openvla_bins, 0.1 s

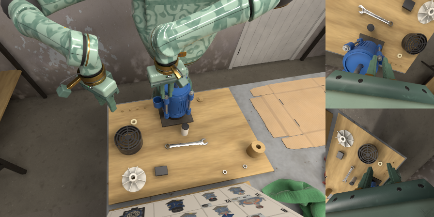R -182 -13 568, 3 58 81, -83 -44 34, 40. L 12 -51 606, 2 59 81, -96 24 -16, 17. Base. Camera 1483, -2 -59 -81

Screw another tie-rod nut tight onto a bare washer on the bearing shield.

128 128 128 128 128 128 93 128 125 123 128 128 128 38 128 128 128
